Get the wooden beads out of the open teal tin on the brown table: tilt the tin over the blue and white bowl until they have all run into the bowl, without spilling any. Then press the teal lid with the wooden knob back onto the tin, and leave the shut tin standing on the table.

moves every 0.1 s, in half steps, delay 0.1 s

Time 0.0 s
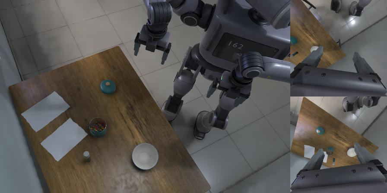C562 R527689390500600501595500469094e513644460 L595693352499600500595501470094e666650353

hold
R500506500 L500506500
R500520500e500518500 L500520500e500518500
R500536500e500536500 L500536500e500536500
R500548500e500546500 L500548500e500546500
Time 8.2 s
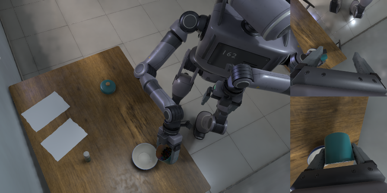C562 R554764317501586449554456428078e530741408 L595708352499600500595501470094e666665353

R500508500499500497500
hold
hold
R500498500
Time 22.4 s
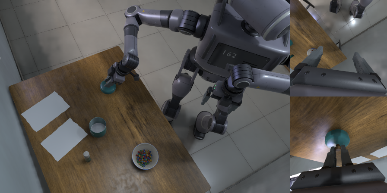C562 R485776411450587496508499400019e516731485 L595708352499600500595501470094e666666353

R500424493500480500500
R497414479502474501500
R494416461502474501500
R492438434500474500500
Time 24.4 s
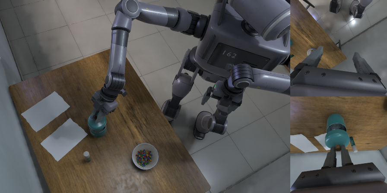C562 R477752351465587464572500430019e505678438 L595708352499600500595501470094e666666353

hold
R500518500
R503534499
R503538499
R501532498
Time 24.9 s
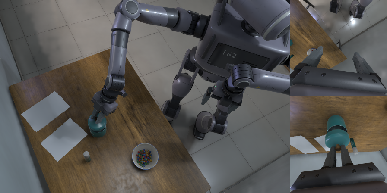C562 R477755351465587465571500430019e505679437 L595708352499600500595501470094e666666353

R500526500
R500522500
R500522500
R500522500e503500488
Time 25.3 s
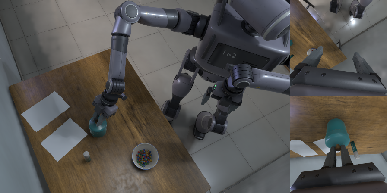C562 R478761351465587464572500430019e505680435 L595708352499600500595501470094e666666353

R499522502e504498486
R499522502500500500500
R499524502
hold
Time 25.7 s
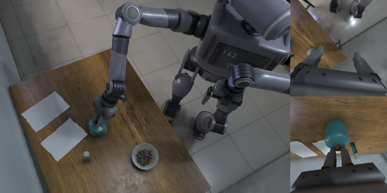C562 R478764351465586463572500430019e505680433 L595708353499600500595501470094e666666353

hold
R499514502
R499504502502500497516
hold
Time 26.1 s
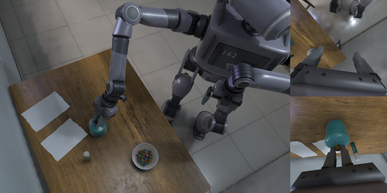C562 R478764351465586463572500430019e505680433 L595708353499600500595501470094e666666353

R499502502
hold
hold
hold
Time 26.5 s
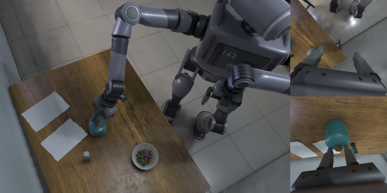C562 R477764351466587464572499430035e505680433 L595708352499600500595501470094e666666353

R502496501
R503482502 L500500500
R506464506500500500540
R510444511500500500540
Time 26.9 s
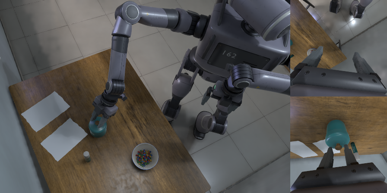C562 R478760352466587464572499430035e505678435 L595708352499600500595501470094e666666353

R515430514500500500540
R519422519500500500540
R521422523502500501540
R518434521502500501529
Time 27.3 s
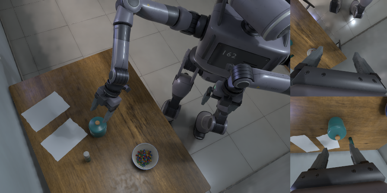C562 R481746355465587464572499430075e505674442 L595708352499600500595501470094e666666353

R514452516e499496528
R507476507
hold
hold
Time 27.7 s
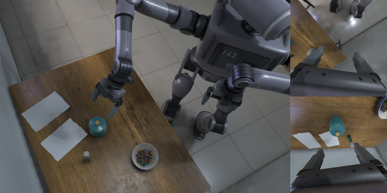C562 R484737358465587464572500430094e506672448 L595708353499600500595501470094e666666353

hold
R500500500
hold
hold
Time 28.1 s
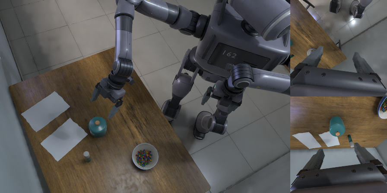C562 R484737358465587464572500430094e506672447 L595708352499600500595501470094e666666353

hold
hold
hold
hold
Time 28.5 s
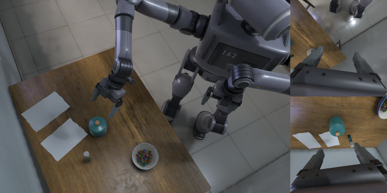C562 R484737358465587464572500430094e506672447 L595708352499600500595501470094e666666353

done
